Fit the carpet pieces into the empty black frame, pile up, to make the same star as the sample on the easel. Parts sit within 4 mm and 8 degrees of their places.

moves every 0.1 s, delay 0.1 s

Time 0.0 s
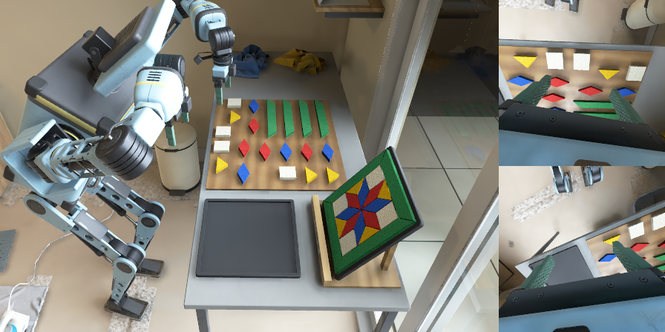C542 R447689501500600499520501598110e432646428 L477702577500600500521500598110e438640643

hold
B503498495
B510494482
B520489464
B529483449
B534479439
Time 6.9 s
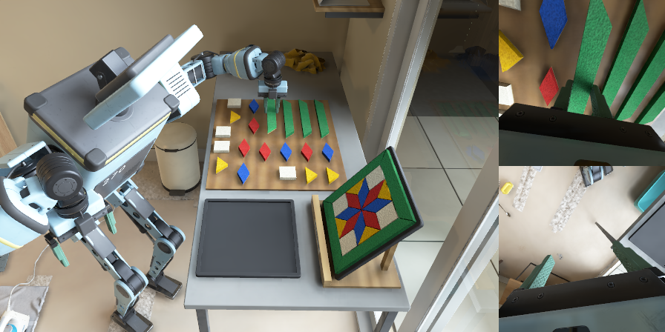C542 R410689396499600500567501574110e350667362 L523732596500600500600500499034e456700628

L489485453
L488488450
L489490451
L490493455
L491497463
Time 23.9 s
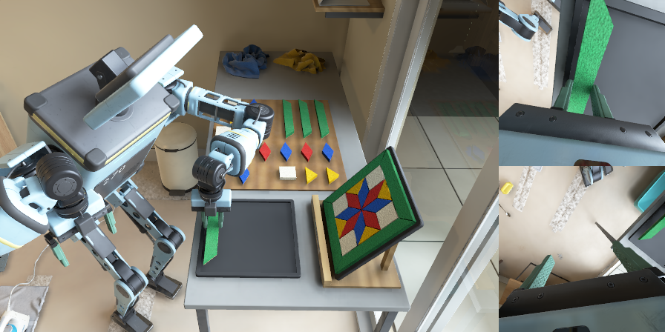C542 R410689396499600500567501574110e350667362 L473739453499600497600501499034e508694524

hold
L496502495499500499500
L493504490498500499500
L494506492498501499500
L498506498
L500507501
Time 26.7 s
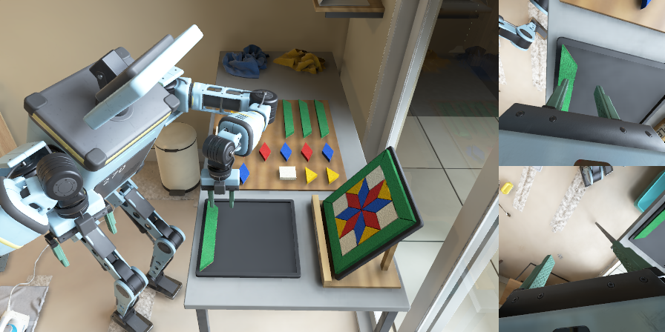C542 R410689396499600500567501574110e350667362 L480735472500600495600500498049e512692545

L522500548
L522500548
L522500548
L522500548
L522500548
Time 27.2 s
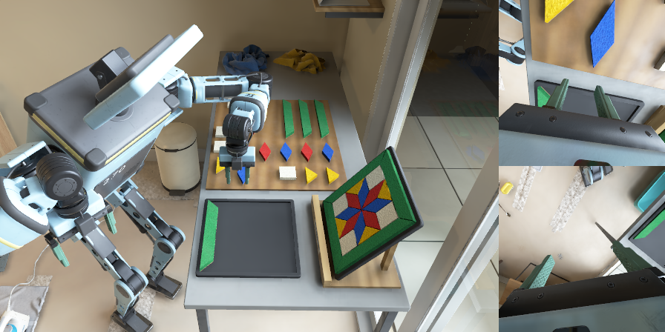C542 R410689396499600500567501574110e350667362 L492734498500600495600500498049e509691576

L523500548501499500500e475490551
L523500547
L522500548501500500500
L522500548
L523500548
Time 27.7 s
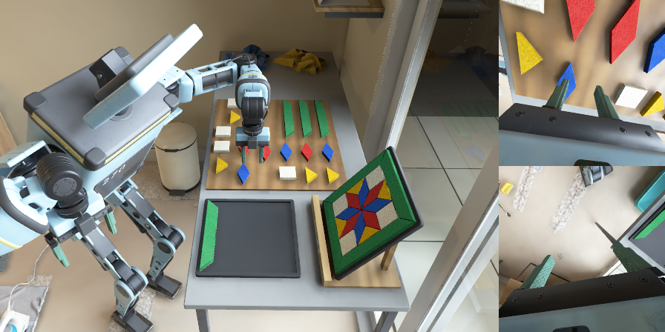C542 R410689396499600500567501574110e350667362 L504735524500600497600500499049e495687602

L523500548
L522500549501500500500
L522500549
L523500548
L523500548
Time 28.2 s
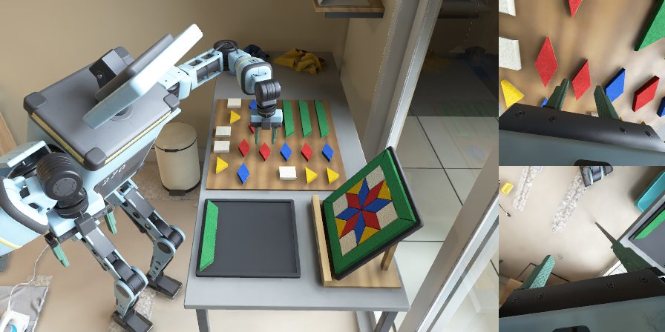C542 R410689396499600500567501574110e350667362 L516734550500600498600500499049e478682619

L522500548501500499500e481496512
L522500549e484499509
L522500549e487499507
L522500549501500500500
L522500548
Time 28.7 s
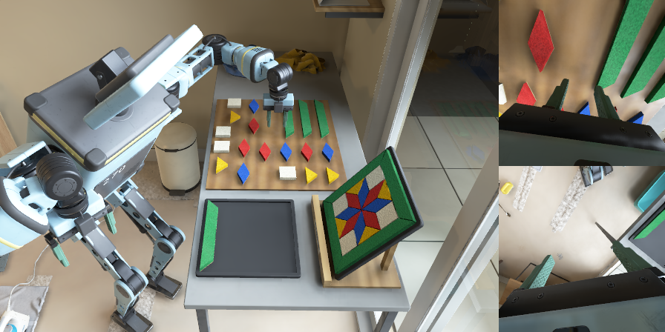C542 R410689396499600500567501574110e350667362 L529734576500600498600500498049e467680625

L522501547502500499500
L520500544
L515500533
L509500520
L505500508
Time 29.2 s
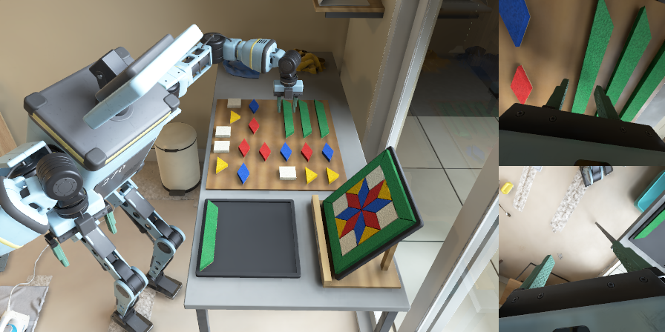C542 R410689396499600500567501574110e350667362 L539734600500600499600500499049e466679625

hold
L500500500
hold
hold
hold
L502507497
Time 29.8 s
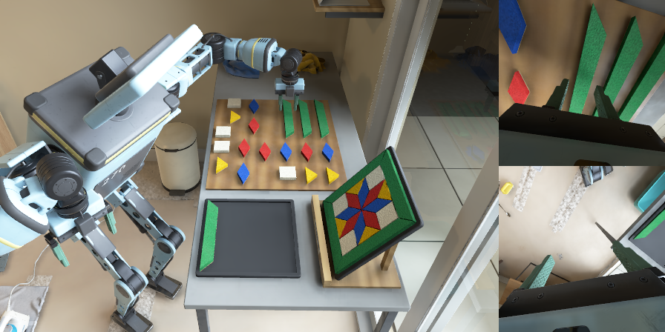C542 R410689396499600500567501574110e350667362 L541734602500600500600500498049e467679625

L504513495
L503515496
L501513498
L500511499
L499509500
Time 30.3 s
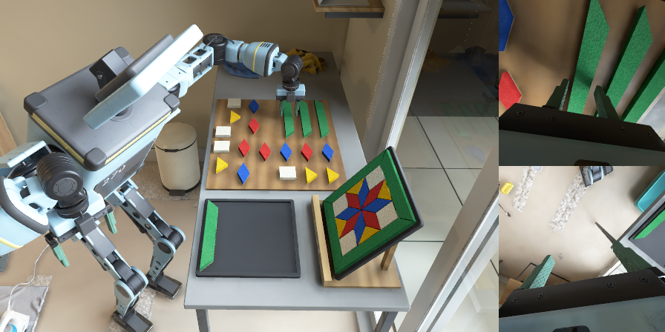C542 R410689396499600500567501574110e350667362 L542741600500600500600500499049e468680624

L500505500
hold
hold
hold
L500500500501500500494
hold
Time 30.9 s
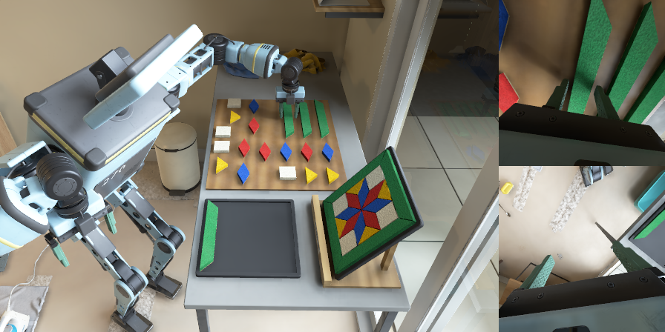C542 R410689396499600500567501574110e350667362 L542743600500600500600500498049e468680624

L500500500500500500494
hold
L500500500500500500494
hold
L500500500500500500494
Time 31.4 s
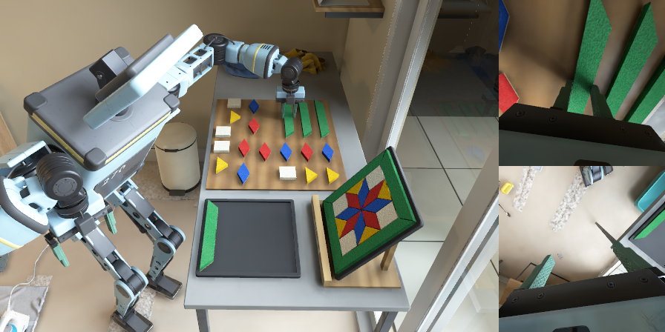C542 R410689396499600500567501574110e350667362 L542743600500600500600500498034e468680624

hold
L500500500500500500494
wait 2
L500491499
L499483497500501500500
L497482493500504501500
L496487487500508501500
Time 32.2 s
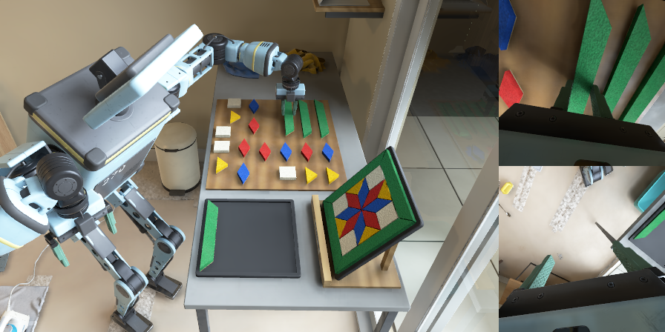C542 R410689396499600500567501574110e350667362 L541738599500600500600500497034e468680624

L492494473500512500500
L487498459499515500500
L484500452499517500500
L484500451500518501500
L484500451500518501500
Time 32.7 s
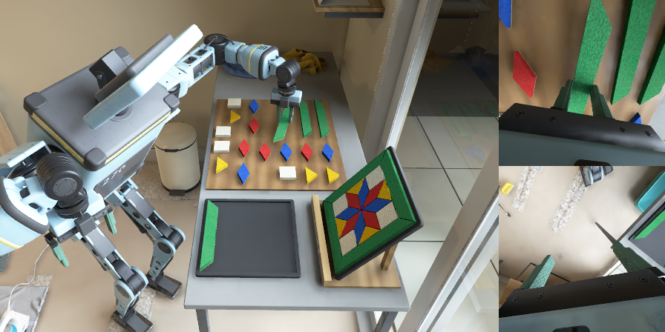C542 R410689396499600500567501574110e350667362 L535735581500600500596500472034e470680624

L484500450499517500500
L484500450499517500500
L484500451500517500500
L484500451500517501500
L484500451499518501500e526508480
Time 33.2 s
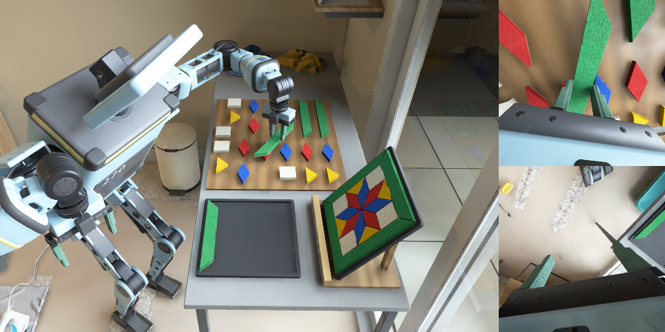C542 R410689396499600500567501574110e350667362 L526735554500600501582500442034e479683618

L483500451499518500500e526506476
L483499451500517500500e528504472
L483500450500517500500e529507467
L484500450499517500500e528507464
L484501451499517501500
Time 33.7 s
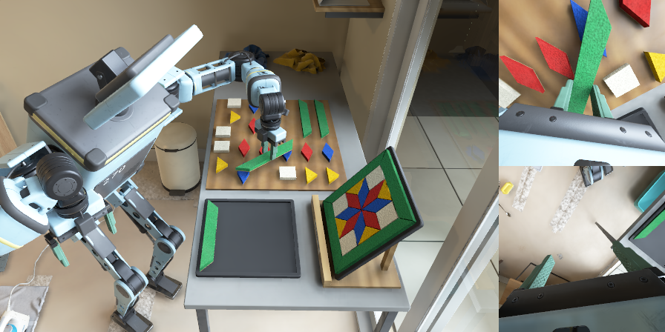C542 R410689396499600500567501574110e350667362 L517735528500600500559500419034e494687603

L484500452500517500500
L484500451500518500500
L484500451500518500500
L484500451499517500500
L484501451499517500500e514501451
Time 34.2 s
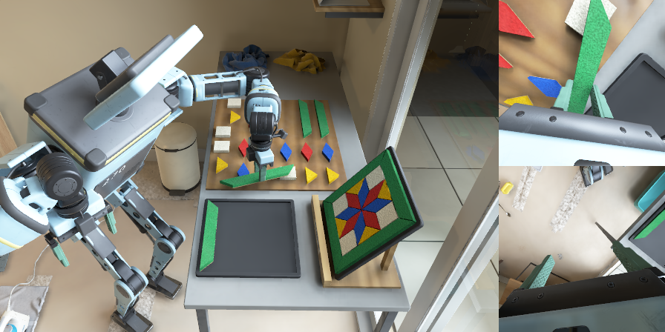C542 R410689396499600500567501574110e350667362 L508735501500600500529500404034e507691581

L484502453500517500500
L485504456500517500500
L489507467500514500500
L494507480499510500500
L497505491
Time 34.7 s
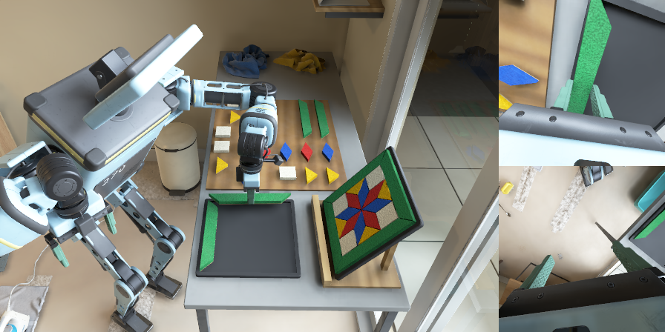C542 R410689395499600500567501574110e350667362 L501738480499600501501501400034e512693556

hold
L500500500500500500500
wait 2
L501501502500500499500
L501502504
L500502504
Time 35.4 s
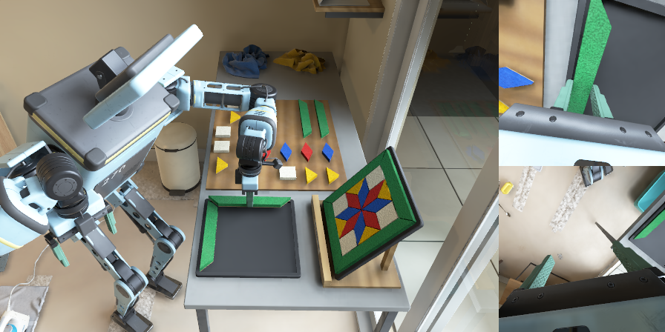C542 R410689396499600500567501574110e350667362 L501739479500600500498500400034e512693554

L500502502500499500500
L500504500
L500506500
L500505499
L499504499
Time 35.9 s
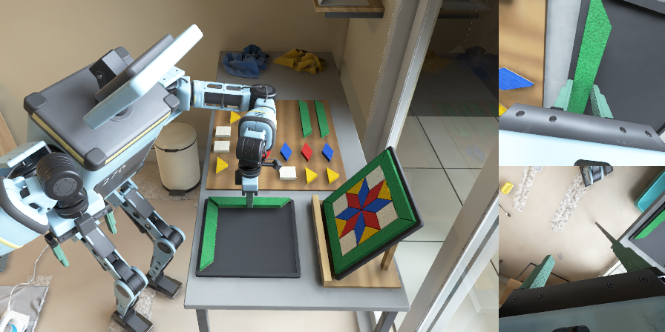C542 R410689396499600500567501574110e350667362 L501741479500600500499500400034e512694556

L499504499
L500505500
L500505501
L500504502
L500502502
